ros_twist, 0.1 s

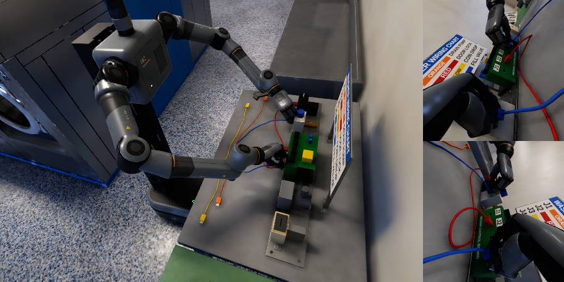R 677 -181 60, 58 1 -81, 33 91 25, 3, tips 12 31 123, 24 55 123, 6 45 64, -14 43 57. L 693 69 59, 57 -12 -81, -35 86 -38, 0, tips 7 -33 122, 24 -54 123, 6 -45 64, -14 -43 57. Camera 674 -763 844, -29 60 -74, 95 30 -13

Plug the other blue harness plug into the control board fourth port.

right_twist: {linear: {x: 0.006, y: 0.018, z: 0.010}, angular: {x: -0.10, y: -0.05, z: 0.05}}
right_gripper: {position: 0.000}
right_thumb: {thumb_x: 0.000, thumb_y: 0.000, thumb_z: 0.000}
right_index: {index_x: 0.000, index_y: 0.000, index_z: 0.000}
right_middle: {middle_x: 0.000, middle_y: 0.000, middle_z: 0.000}
right_ring: {ring_x: 0.000, ring_y: 0.000, ring_z: 0.000}
left_twist: {linear: {x: -0.063, y: 0.019, z: 0.043}, angular: {x: -0.01, y: -0.04, z: 0.08}}
left_gripper: {position: 0.000}
left_thumb: {thumb_x: 0.000, thumb_y: 0.000, thumb_z: 0.000}
left_index: {index_x: 0.000, index_y: 0.000, index_z: 0.000}
left_middle: {middle_x: 0.000, middle_y: 0.000, middle_z: 0.000}
left_ring: {ring_x: 0.000, ring_y: 0.000, ring_z: 0.000}
